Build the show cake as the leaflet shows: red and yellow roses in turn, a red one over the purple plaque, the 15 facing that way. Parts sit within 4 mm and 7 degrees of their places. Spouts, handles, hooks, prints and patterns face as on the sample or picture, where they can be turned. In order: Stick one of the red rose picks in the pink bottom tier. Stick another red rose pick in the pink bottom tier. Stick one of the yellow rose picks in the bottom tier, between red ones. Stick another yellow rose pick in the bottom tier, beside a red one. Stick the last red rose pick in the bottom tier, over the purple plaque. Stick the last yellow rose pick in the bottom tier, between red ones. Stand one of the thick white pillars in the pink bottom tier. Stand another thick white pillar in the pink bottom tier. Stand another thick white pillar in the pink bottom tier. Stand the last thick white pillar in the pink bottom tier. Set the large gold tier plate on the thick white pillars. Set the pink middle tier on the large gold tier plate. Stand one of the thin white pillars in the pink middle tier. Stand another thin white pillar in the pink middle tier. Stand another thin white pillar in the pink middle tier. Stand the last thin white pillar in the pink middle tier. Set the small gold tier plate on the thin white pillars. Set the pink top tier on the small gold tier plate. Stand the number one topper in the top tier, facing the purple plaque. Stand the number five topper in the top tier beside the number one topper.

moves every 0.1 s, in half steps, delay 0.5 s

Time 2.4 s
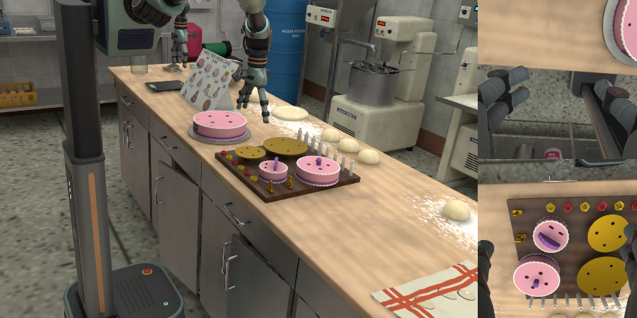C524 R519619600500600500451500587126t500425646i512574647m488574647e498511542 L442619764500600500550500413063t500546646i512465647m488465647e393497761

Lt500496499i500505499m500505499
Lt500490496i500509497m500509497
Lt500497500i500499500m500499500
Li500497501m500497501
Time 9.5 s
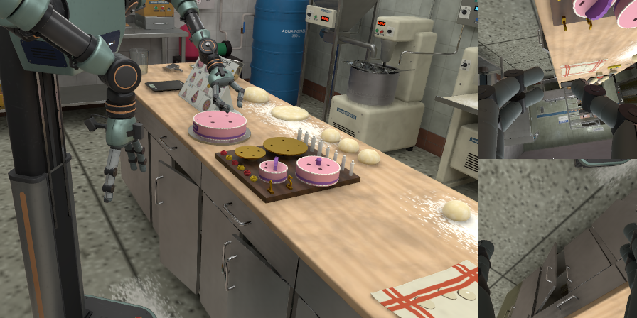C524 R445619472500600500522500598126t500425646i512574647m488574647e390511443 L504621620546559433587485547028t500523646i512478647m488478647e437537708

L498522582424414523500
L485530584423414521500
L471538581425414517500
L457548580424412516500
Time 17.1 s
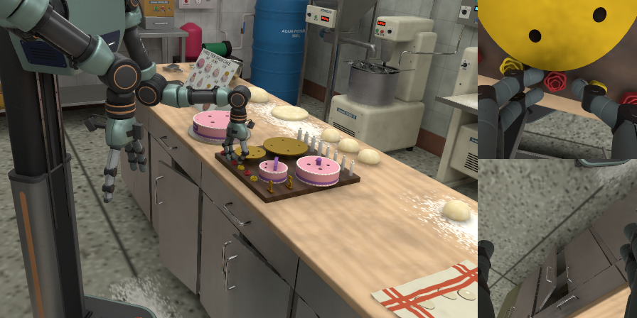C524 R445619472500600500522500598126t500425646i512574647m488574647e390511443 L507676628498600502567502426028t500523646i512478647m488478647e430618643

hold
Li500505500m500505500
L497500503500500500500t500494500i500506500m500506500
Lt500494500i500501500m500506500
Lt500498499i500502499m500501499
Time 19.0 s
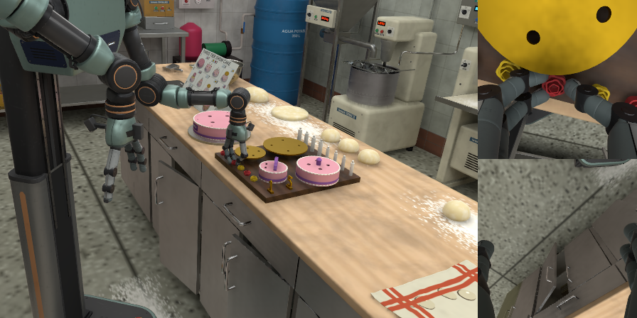C524 R445619472500600500522500598126t500425646i512574647m488574647e390511443 L507677628499600502567502426014t500515645i512484646m488485646e430618642

L498416558499508502500t500484493i500514494m500512495
L497428573499508502500t500482492i500516494m500514495
L498444587502508501500t500480491i500517493m500515494
L496458595502508501500
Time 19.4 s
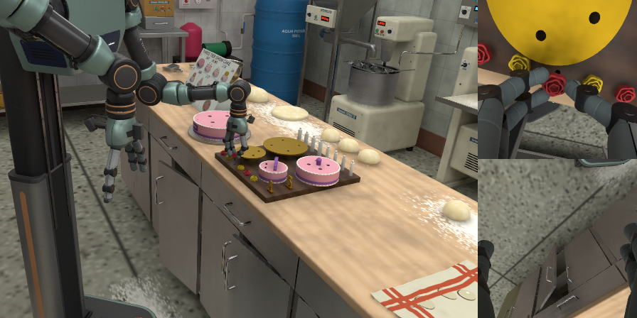C524 R445619472500600500522500598126t500425646i512574647m488574647e390511443 L507668629499600502566502425014t500515645i512484646m488485646e430618645

L496472599499508502500
L497484602499508502500
L497496604500508500500
L497504604500508500500
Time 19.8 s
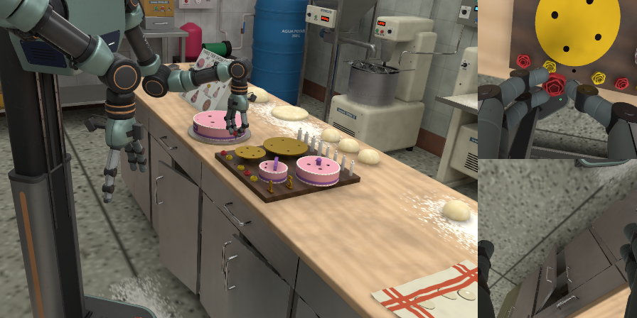C524 R445619472500600500522500598126t500425646i512574647m488574647e389511443 L507651641499600502562502421014t500515645i512484646m488485646e433612660

L498512600500508500500
L498520600503508499500
L496528595503508499500
L497534580500508500500
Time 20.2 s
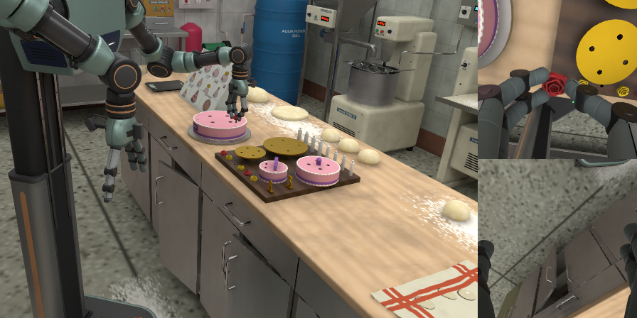C524 R445619472500600500522500598126t500425646i512574647m488574647e389511443 L507644662498600502557503418013t500515645i512484646m488485646e433599683

L498534558500506500500
L498532534
L497522516503502499500
L498508505
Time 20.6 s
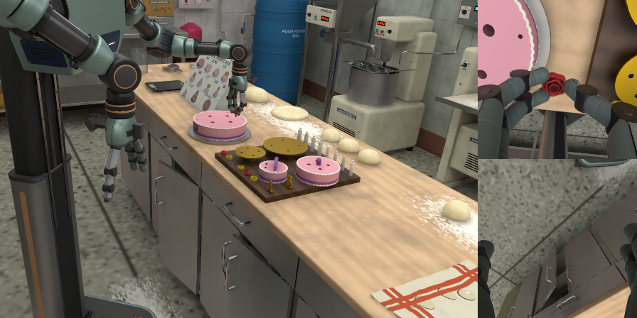C524 R445619472500600500522500598126t500425646i512574647m488574647e390511443 L507647685498600503552503414013t500515645i512484646m488485646e429586697

L497500501
L496498498500500500500
hold
L498504499
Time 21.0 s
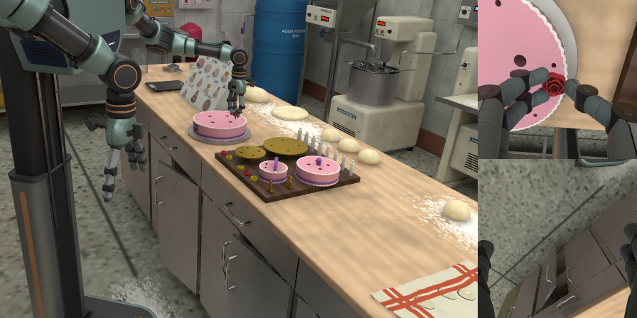C524 R445619472500600500522500598126t500425646i512574647m488574647e390511443 L507655699498600503548503412013t500515645i512484646m488485646e429584698

L497518497498500499500
L497526497
L496524498
L498518499
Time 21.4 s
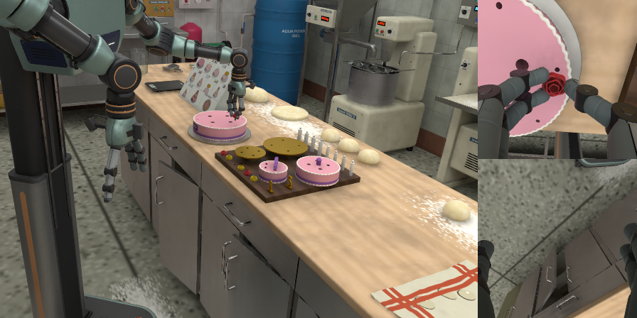C524 R445619472500600500522500598126t500425646i512574647m488574647e390511443 L506656699498600503547504412013t500515645i512484646m488485646e429585697

L498516499
L496510500
L496504498
hold
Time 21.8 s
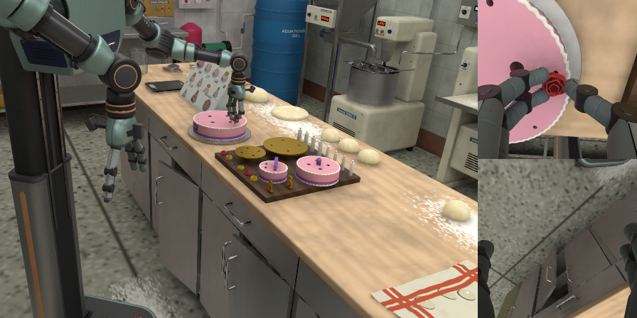C524 R445619472500600500522500598126t500425646i512574647m488574647e390511443 L506661699498600502547503412013t500515645i512484646m488485646e429588695

hold
hold
L498504499
L498510499
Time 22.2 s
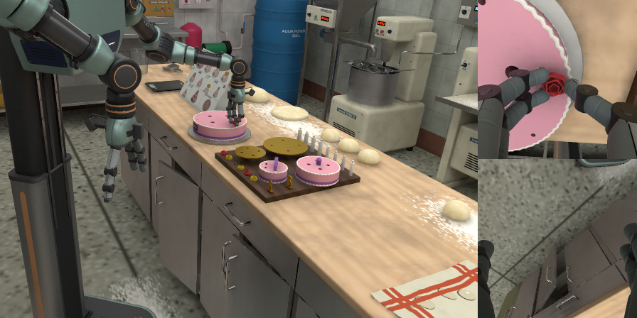C524 R445619472500600500522500598126t500425646i512574647m488574647e390511443 L506664699498600503547503412013t500515645i512484646m488485646e429590693

L498512499
L498510499
L497506501
hold
hold
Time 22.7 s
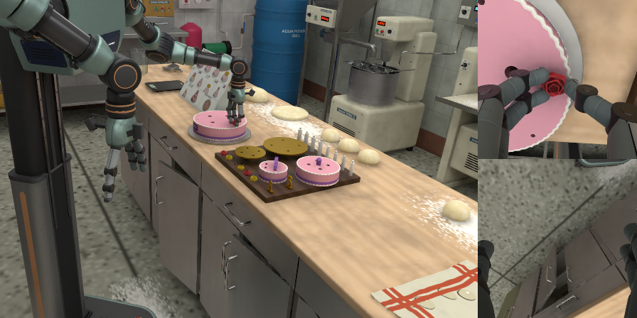C524 R445619472500600500522500598126t500425646i512574647m488574647e390511443 L506664699498600503547503412013t500515645i512484646m488485646e429590693

L498510499
L498514499
hold
hold
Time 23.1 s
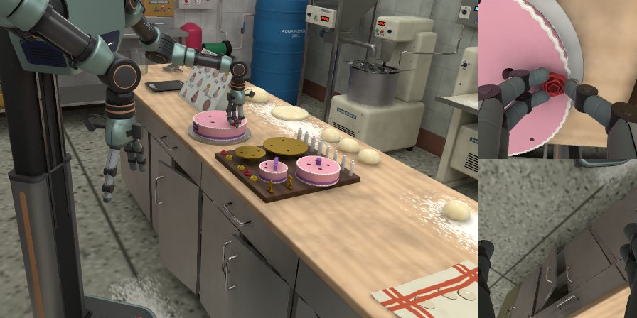C524 R445619472500600500522500598126t500425646i512574647m488574647e390511443 L506665699499600503547503412013t500515645i512484646m488485646e430591692

hold
hold
L497508501t500490496i500509497m500508497
L497502501t500501500i500501500m500501500
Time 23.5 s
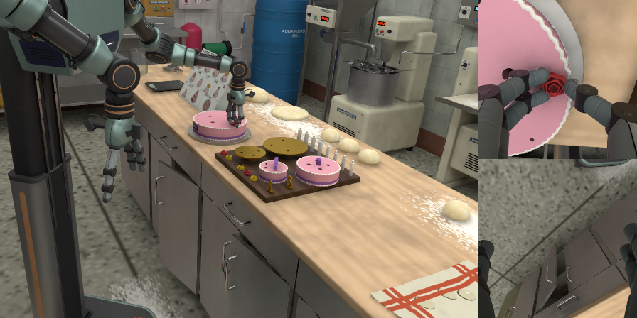C524 R445619471500600500522500598126t500425646i512574647m488574647e390510443 L506665699499600503547504412013t500515645i512484646m488485646e430591692

Lt500502500i500499500m500499500
L497502501498500499500t500503500i500498500m500498500
Lt500503500i500496500m500496500
L498498499t500503500i500496500m500496500
L498484499i500496500m500496500
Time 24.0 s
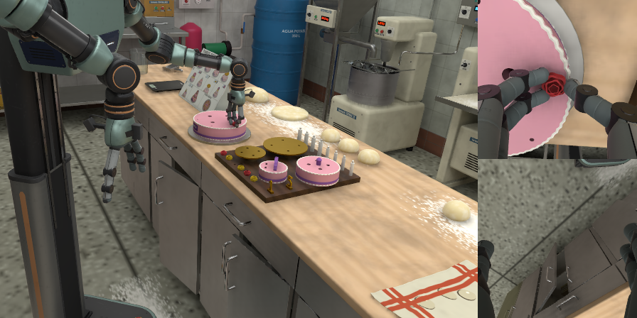C524 R445619471500600500522500598126t500425646i512574647m488574647e390510443 L506665699499600503547504412013t500515645i512484646m488485646e430591692

L497468497i500497500m500497500
L499458478500498500500t500501500m500499500
L502458452500496500500t500502500i500500501
L506466428500494500500
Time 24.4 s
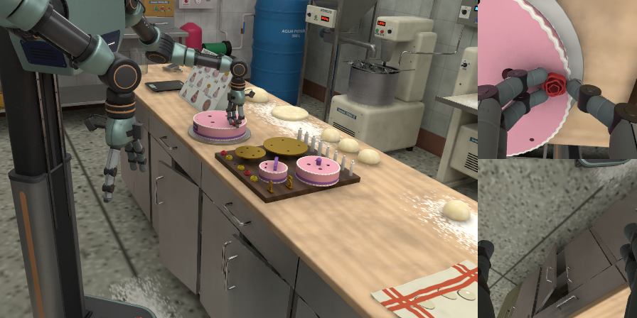C524 R445619472500600500522500598126t500425646i512574647m488574647e390511443 L506665699499600502547503412019t500518645i512482646m488483646e430591692

L510476410500492500500m500499500
L512484402500492500500t500501500m500499501
L513490400498494499500
L512496402498494499500
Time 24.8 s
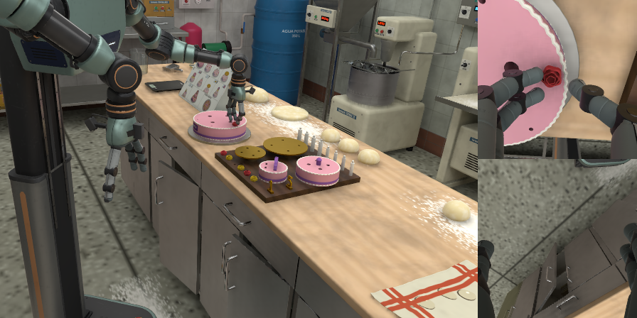C524 R445619472500600500522500598126t500425646i512574647m488574647e390511443 L507660697499600502548503412025t500520645i512478646m488479646e429588695

L511498399500492500500
L510500401500492500500
L510502401500492500500
L510504401500492500500
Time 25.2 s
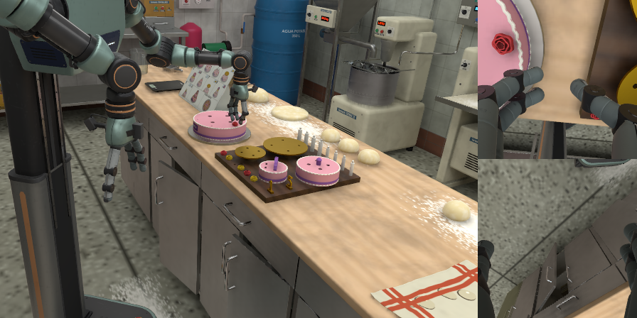C524 R445619472500600500522500598126t500425646i512574647m488574647e390511443 L509655678498600502552503415027t500522645i512478647m488479646e431595688

L510506406500494500500
L511510404498494499500
L511514404498492499500
L510516406500492500500
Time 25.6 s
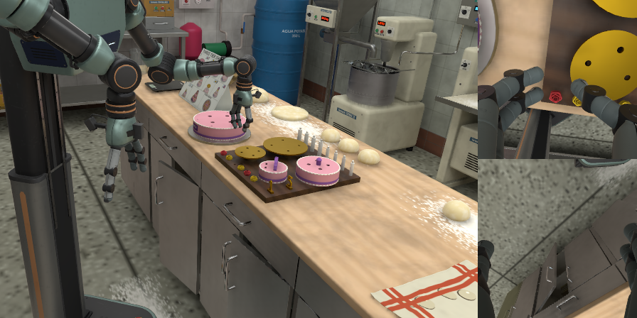C524 R445619472500600500522500598126t500425646i512574647m488574647e390511443 L512654656499600502557502418027t500522645i512478647m488478647e435607671

L510520406501492498500
L509524418501494498500
L508528435498496499500
L505526456498496499500
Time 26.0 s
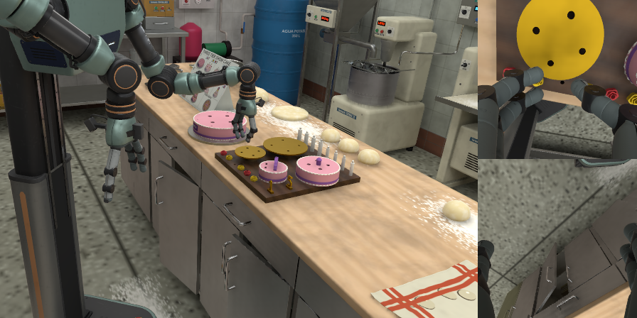C524 R445619472500600500522500598126t500425646i512574647m488574647e390511443 L515656634498600502561502421027t500522645i512478647m488478647e439613649

L501524478
L501514494
hold
hold
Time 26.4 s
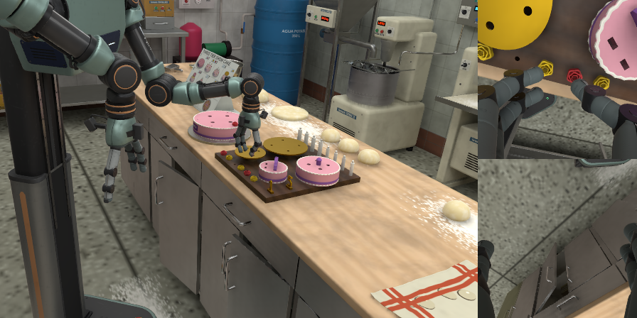C524 R445619471500600500522500598126t500425646i512574647m488574647e390511443 L517661614499600502566503425027t500522645i512478647m488478647e441614630

hold
L497512503
L496526505
L498536505
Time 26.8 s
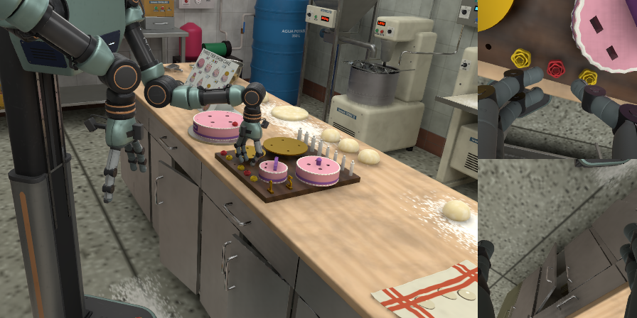C524 R445619471500600500522500598126t500425646i512574647m488574647e389511443 L518666607498600502567502426027t500522645i512478647m488478647e442613624

L498540504
L498536504
L497524501
L497510501
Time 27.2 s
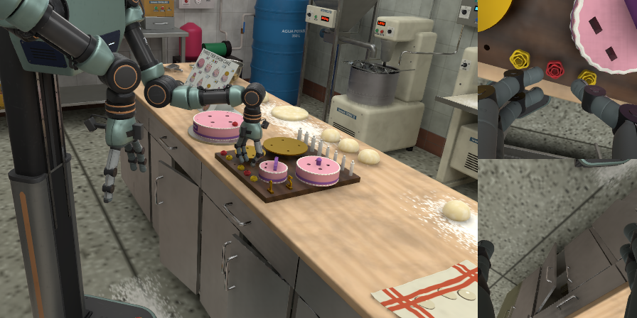C524 R445619472500600500522500598126t500425646i512574647m488574647e389511443 L518667607499600501567502426027t500522645i512478647m488478647e441614624

hold
L498500504500498500500
hold
Lt500501501
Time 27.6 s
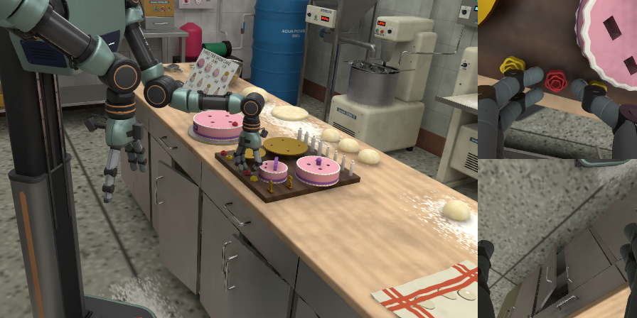C524 R445619472500600500522500598126t500425646i512574647m488574647e389511443 L518676608499600501567502426027t500522645i512478647m488478647e441614625

Lt500497501i500505500m500505500
Lt500496501
Lt500495500i500506500m500505500
L497502503t500494500i500506500m500505500
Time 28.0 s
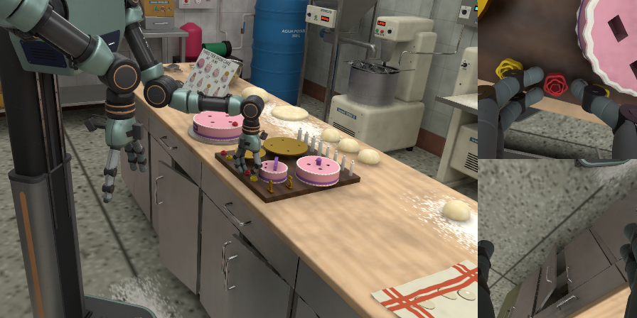C524 R445619471500600500522500598126t500425646i512574647m488574647e389511443 L518677608499600501567502426027t500522645i512478647m488478647e441614625

Lt500494500i500503500m500505500
L497502503t500499500i500500499m500506500
Lt500491496i500508497m500506497
Lt500484493i500514495m500511495
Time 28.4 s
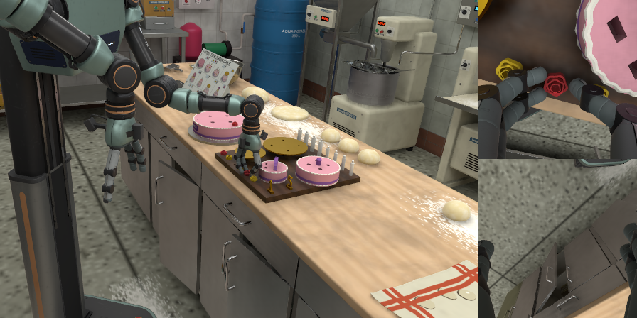C524 R445619471500600500522500598126t500425646i512574647m488574647e389511443 L518677608499600501568502426021t500520646i512482647m488482647e441614625

Lt500477489i500518493m500515493
hold
Lm500515493
Li500517493
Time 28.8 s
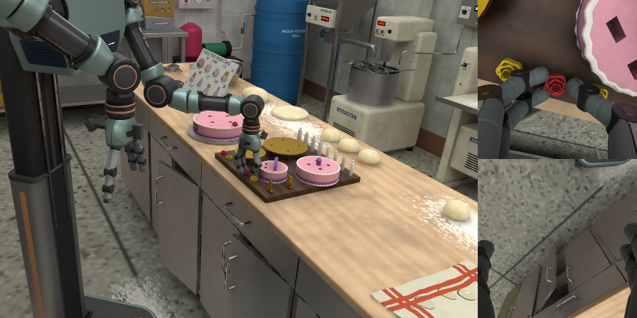C524 R445619471500600500522500598126t500425646i512574647m488574647e390511443 L518677608499600501568502426017t500518646i512484647m488485647e441614625

L497498503
L497486503
L498470504t500482492i500515494m500513495
L496454518500502500500t500486494i500512495m500510496
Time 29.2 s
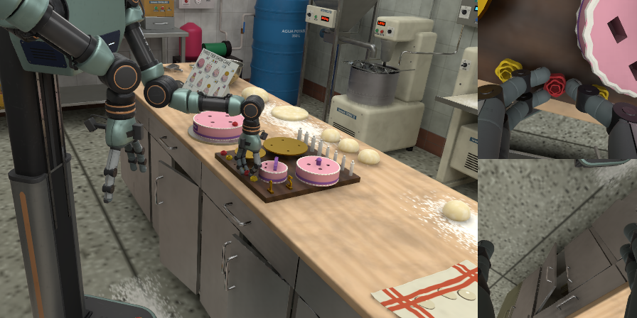C524 R445619471500600500522500598126t500425646i512574647m488574647e389511443 L518677608499600501568502426014t500516645i512485646m488486646e441614625

L493444539500504500500
L489444563500504500500
L487448582500504500500t500483493i500514495m500512495
L484456592500506500500t500481492i500516494m500514495
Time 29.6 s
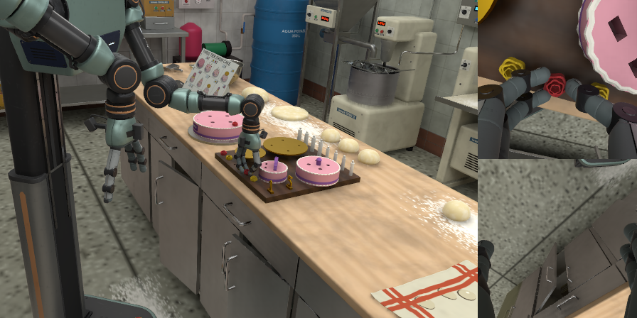C524 R445619472500600500522500598126t500425646i512574647m488574647e389511443 L518674608499600501568502426014t500516645i512485646m488486646e441614625

L485462596499506502500t500483493i500515495m500513495
L482470597499504502500t500486494i500513495m500511496
L484474598502504501500
L482478597502506501500
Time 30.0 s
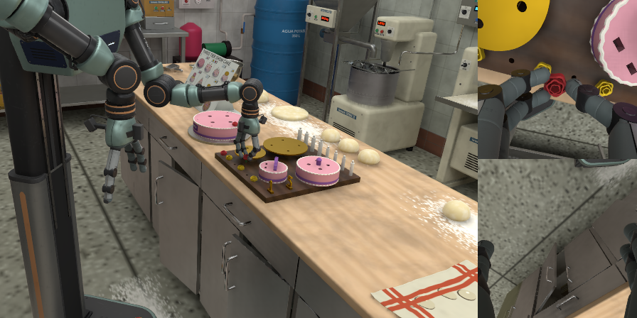C524 R445619471500600500522500598126t500425646i512574647m488574647e389511443 L516664618499600502566502425014t500516645i512485646m488486646e440615631

L483480600500506500500
L483484600500506500500
L482486602
L483488600499504502500
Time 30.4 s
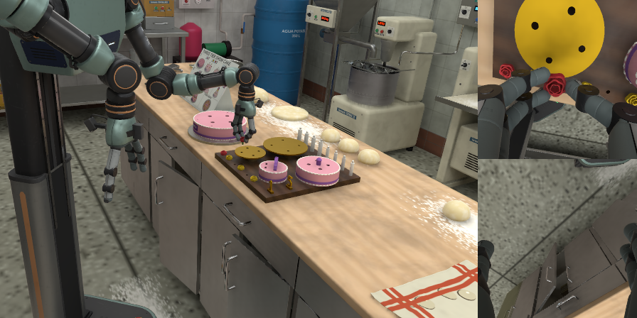C524 R445619472500600500522500598126t500425646i512574647m488574647e389511443 L513656638499600502563502422014t500516645i512485647m488486646e438614651

L483488600499506502500
L481490599500506500500
L482492597501504498500
L481494599502504501500
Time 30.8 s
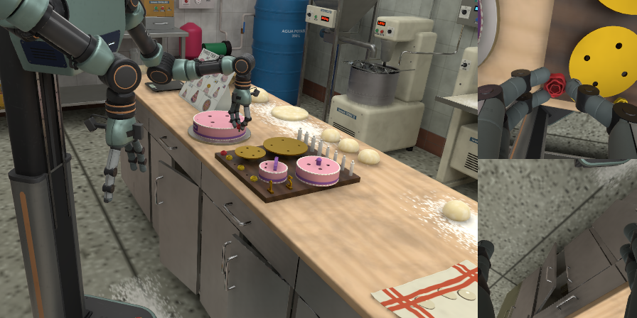C524 R445619472500600500522500598126t500425646i512574647m488574647e389511443 L510652660499600503559503420014t500516645i512485647m488486646e434606673

L480494601502506501500
L482496597500506500500
L483498600500504500500
L482502597500504500500
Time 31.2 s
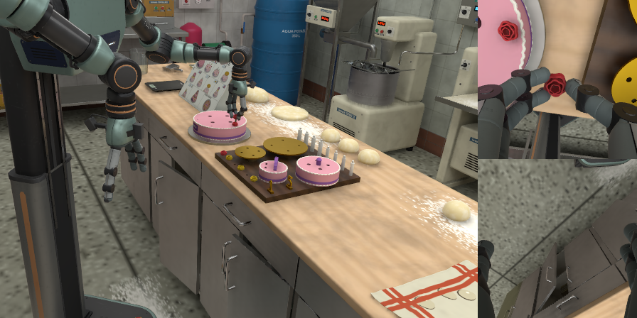C524 R445619472500600500522500598126t500425646i512574647m488574647e390511443 L506650682498600502556503417014t500516645i512485647m488486646e429591693

L481504599500506500500
L482506597503506499500
L483510595503504499500
L485512586502504501500
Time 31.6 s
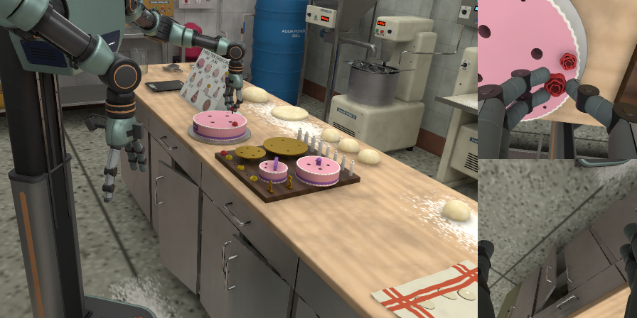C524 R445619472500600500522500598126t500425646i512574647m488574647e390511443 L503650704498600503553503415014t500516645i512485647m488486646e426575704

L487516571500504500500t500485494i500514495
L490520550t500483492i500515494m500514494
L492520527502502501500t500481491i500517493m500515494
L495512511t500480491i500518493m500516494
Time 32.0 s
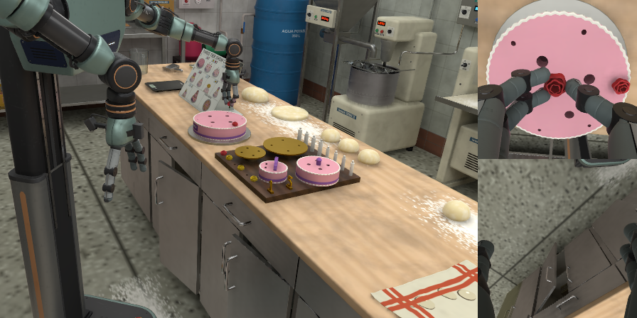C524 R445619472500600500522500598126t500425646i512574647m488574647e390511443 L499651727498600503550504413014t500516645i512485647m488486646e426568706

Lt500485494i500513495m500512496
L496496498503500499500t500486494m500511495
hold
Lm500511495
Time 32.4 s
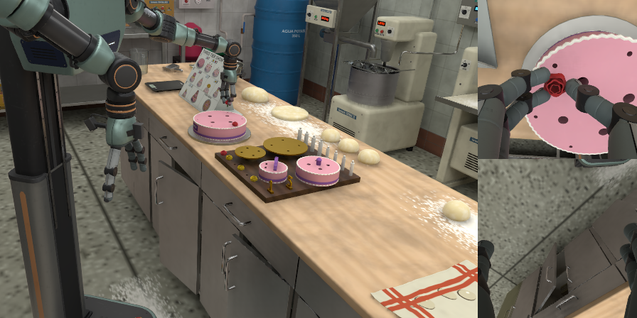C524 R445619472500600500522500598126t500425646i512574647m488574647e390511443 L497655741498600502548503412014t500516645i512485647m488486646e431574703

hold
hold
L499498497
L500498496
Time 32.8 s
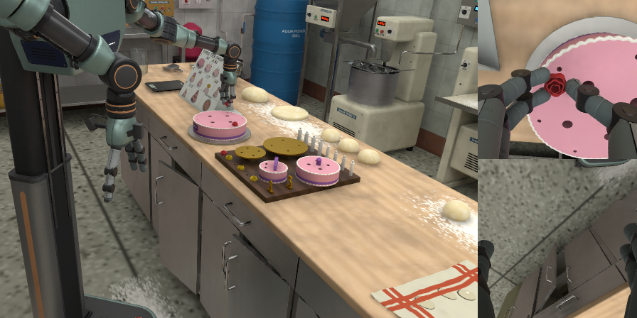C524 R445619472500600500522500598126t500425646i512574647m488574647e390511443 L497656742498600504547504412014t500516645i512485647m488486646e432575702

hold
hold
hold
L498506499498500499500
L498518499496500498500
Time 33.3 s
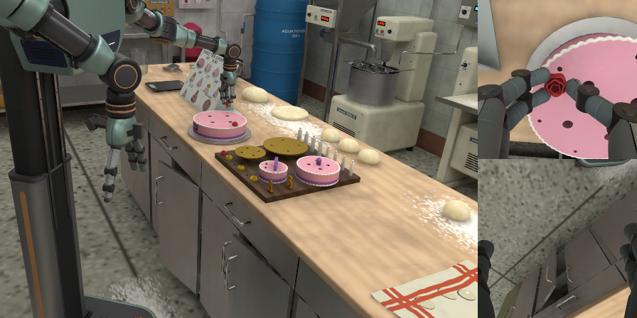C524 R445619472500600500522500598126t500425646i512574647m488574647e390511443 L497656741498600504548504412014t500516645i512485647m488486646e431575702

L498524499496500498500
L498524499
L498518499
L499512497
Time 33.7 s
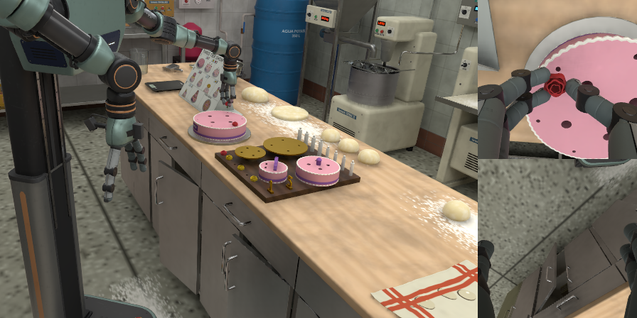C524 R445619472500600500522500598126t500425646i512574647m488574647e390511443 L497657741498600504548504412014t500516645i512485647m488486646e431575702

hold
L496500498
hold
hold
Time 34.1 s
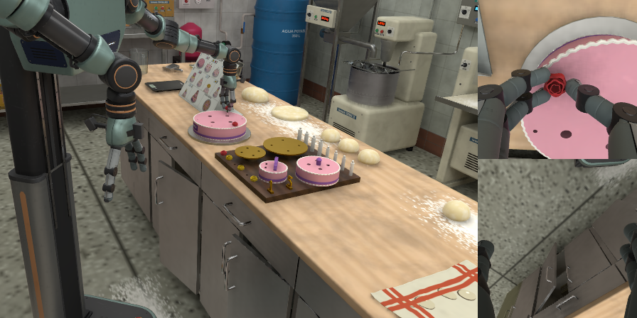C524 R445619472500600500522500598126t500425646i512574647m488574647e390511443 L498662741499600501548502412014t500516645i512485647m488486646e434579699

L496504498
L496510498
L498512499t500485494i500514495
L498510499t500483493i500515494m500513495
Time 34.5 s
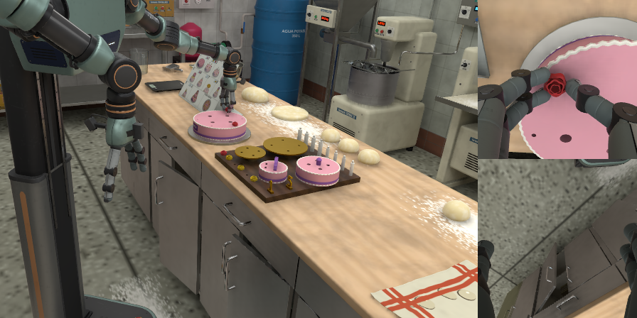C524 R445619472500600500522500598126t500425646i512574647m488574647e390511443 L498663741499600502548502412014t500516645i512485647m488486646e435580698

Lt500481492i500517493m500515494
Lt500480491i500518493m500516494
hold
L497506501
hold
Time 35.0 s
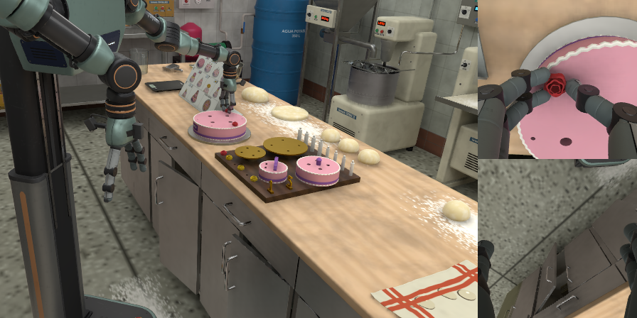C524 R445619472500600500522500598126t500425646i512574647m488574647e390511443 L498665741499600501548502412014t500516645i512485647m488486646e436581697

hold
L497504501t500488495i500511496m500510496
L498500504t500498499i500502499m500502499
L498500504t500501500i500499500m500499500
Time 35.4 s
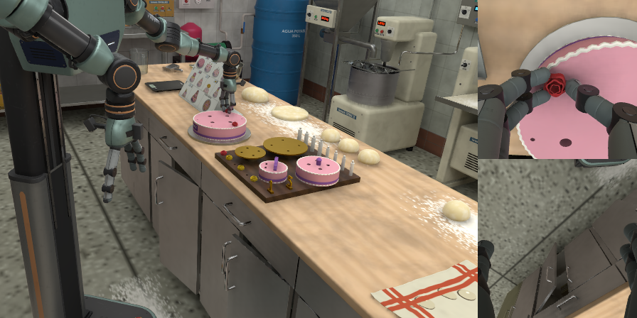C524 R445619472500600500522500598126t500425646i512574647m488574647e390511443 L498665741499600501548502412013t500516645i512485647m488486646e437581697

Lt500502500i500498500m500497500
Lt500503500i500496500m500496500
L497498501t500505500i500494500m500494500
L497482501t500505500i500494500m500495500
L499464497t500505501i500496500
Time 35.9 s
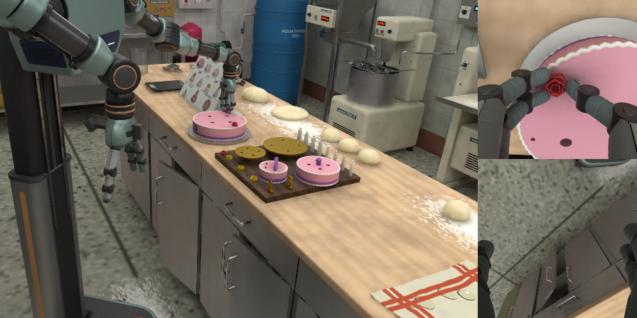C524 R445619472500600500522500598126t500425646i512574647m488574647e390510443 L497665741499600501548502412015t500517645i512485647m488486646e437581697

L502456472t500501500i500499500
L503460440
L505468412498498499500t500499500i500501500
L507478398498496499500
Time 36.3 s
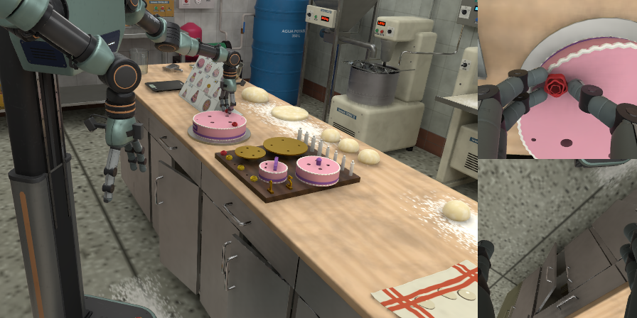C524 R445619472500600500522500598126t500425646i512574647m488574647e390511443 L497665741499600501548502412021t500520645i512481647m488482646e436581697

L510484392
L511490395500498500500
L511494395498496499500
L511494393498496499500
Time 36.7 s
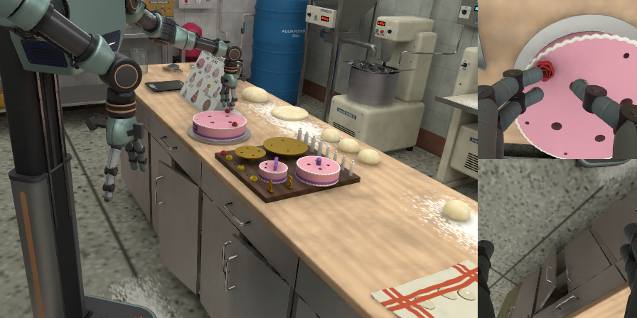C524 R445619472500600500522500598126t500425646i512574647m488574647e390511443 L499657735499600502548502412028t500523645i512478647m488478646e429575703

L511496395
L511498395500498500500
L511500395500496500500
L511502393498496499500
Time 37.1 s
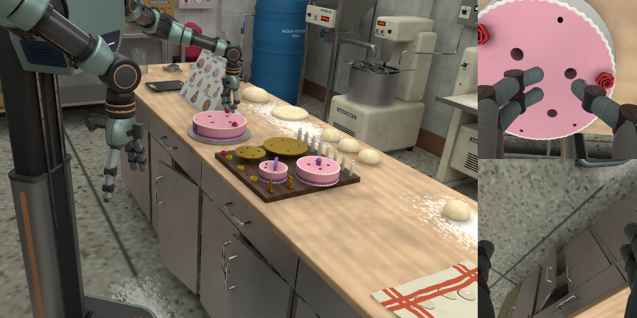C524 R445619472500600500522500598126t500425646i512574647m488574647e390510443 L501654709499600502550502413027t500523645i512478647m488478646e425575704

L511504393
L512504398500498500500
L512506398500496500500
L511508395500496500500
